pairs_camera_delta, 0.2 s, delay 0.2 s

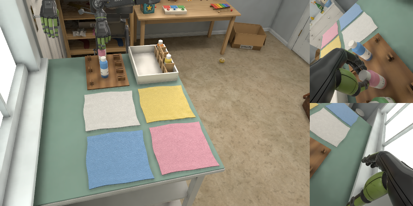R -500 -375 1214, -7 71 70, 18 70 -69, 96, tips 15 -12 123, 21 106 124, 4 106 125, -13 107 122, -28 104 102. L -307 -328 1372, -7 72 70, -24 -69 68, 19, tips 15 -30 124, 24 -65 126, 7 -63 125, -9 -41 57, -21 -40 52. Base. Camera 1682, 7 -71 -70

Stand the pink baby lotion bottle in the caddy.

R: position x=+0 y=+0 z=+0 thumb thumb_x=+0 thumb_y=+0 thumb_z=+0 | L: position x=+2 y=-12 z=-10 grip=-15 thumb thumb_x=+1 thumb_y=-14 thumb_z=-4 index index_x=-1 index_y=+8 index_z=-2 middle middle_x=+0 middle_y=+5 middle_z=-2 ring ring_x=-1 ring_y=-2 ring_z=-1 little little_x=+0 little_y=-1 little_z=+0 | base forward=+0 left=+0 turn_left=+0.0
